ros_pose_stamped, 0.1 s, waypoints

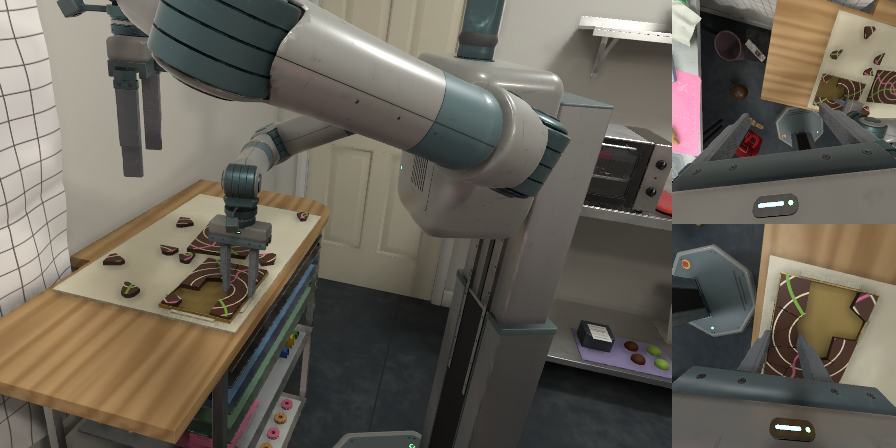R 450 -141 32, 0 0 -100, 95 -32 0, 49. L 586 105 413, 0 0 -100, 0 -100 0, 128. Base. Camera 421 842 634, -17 -90 -40, -99 14 10
right_pose: {position: {x: 0.4502, y: -0.1409, z: 0.0323}, orientation: {x: 0.811, y: 0.585, z: 0.002, w: 0.001}}
right_gripper: {position: 0.0488}
left_pose: {position: {x: 0.5855, y: 0.1049, z: 0.4127}, orientation: {x: -1.000, y: -0.001, z: 0.001, w: 0.000}}
left_gripper: {position: 0.1280}
base: {forward: 0.0000, left: 0.0000, turn_left: 0.000}

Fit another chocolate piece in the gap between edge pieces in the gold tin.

right_pose: {position: {x: 0.4502, y: -0.1410, z: 0.0320}, orientation: {x: 0.812, y: 0.584, z: 0.000, w: -0.001}}
right_gripper: {position: 0.0588}
left_pose: {position: {x: 0.5856, y: 0.1045, z: 0.4126}, orientation: {x: -1.000, y: -0.001, z: 0.000, w: 0.000}}
base: {forward: 0.0002, left: 0.0005, turn_left: 0.000}
